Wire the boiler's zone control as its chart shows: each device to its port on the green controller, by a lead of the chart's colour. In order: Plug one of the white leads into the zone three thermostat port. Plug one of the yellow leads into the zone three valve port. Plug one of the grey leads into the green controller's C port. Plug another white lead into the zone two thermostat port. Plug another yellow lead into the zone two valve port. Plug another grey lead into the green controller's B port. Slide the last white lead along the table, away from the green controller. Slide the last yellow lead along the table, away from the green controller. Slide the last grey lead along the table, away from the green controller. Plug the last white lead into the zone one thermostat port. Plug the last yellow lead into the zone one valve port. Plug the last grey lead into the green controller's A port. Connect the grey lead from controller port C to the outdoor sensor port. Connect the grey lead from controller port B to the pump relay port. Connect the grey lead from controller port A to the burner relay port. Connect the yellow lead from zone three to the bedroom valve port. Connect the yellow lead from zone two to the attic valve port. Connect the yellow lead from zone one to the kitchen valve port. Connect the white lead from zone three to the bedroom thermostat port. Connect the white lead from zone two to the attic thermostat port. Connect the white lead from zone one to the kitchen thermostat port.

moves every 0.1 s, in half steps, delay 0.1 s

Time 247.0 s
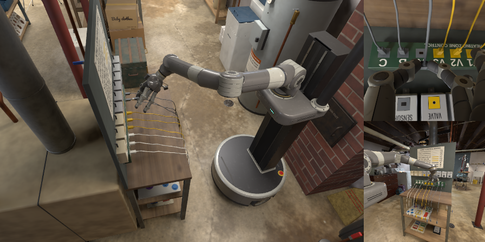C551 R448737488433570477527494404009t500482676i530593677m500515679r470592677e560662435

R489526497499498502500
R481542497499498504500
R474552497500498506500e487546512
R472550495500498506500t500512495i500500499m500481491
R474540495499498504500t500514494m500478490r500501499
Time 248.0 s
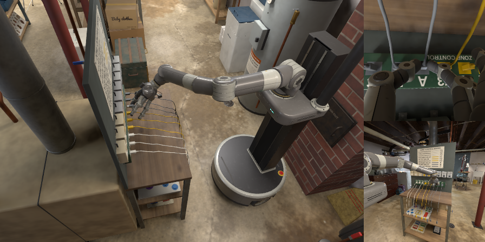C551 R439752486430567474530494405009t500482676i530594676m500515678r470594676e556674440

R498500501
hold
hold
R498498501
R494498500i500501499r500501499
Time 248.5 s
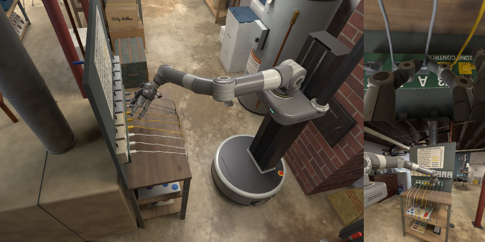C551 R439752486430567474529494405009t500482676i530594677m500515678r470593677e556674440

R489500499
R486500495
R482498495
R479498493t500513495m500479491
R479500493t500515494m500476489
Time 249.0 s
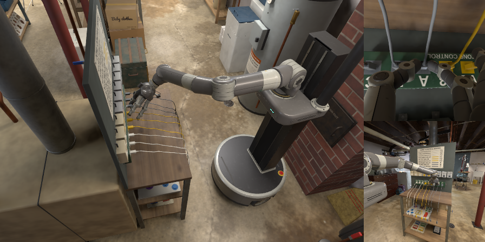C551 R436752486430567475529494405009t500482676i530595676m500515678r470594676e555674442

R477500492t500517493m500473487
R479502493t500519492m500470485
Rt500521490i500499500m500467483
Rt500522490m500465482
Rt500521490
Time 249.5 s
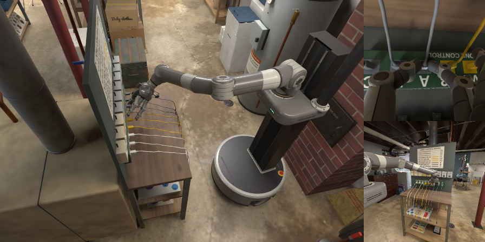C551 R434752485431568475529494405008t500484675i530595676m500515678r470594676e555675443

R488500495
R497500497
R506500500
R506500500
Rt500519491m500468484
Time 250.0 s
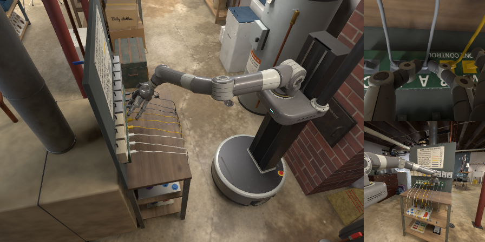C551 R435752485430567474529494405008t500484675i530594676m500515678r470594676e555674442

R504500501t500520491m500467483
Rt500521490m500465482
R502500499
R493500498e500512500
R484500496e499512504
R484500496t500519492m500468484
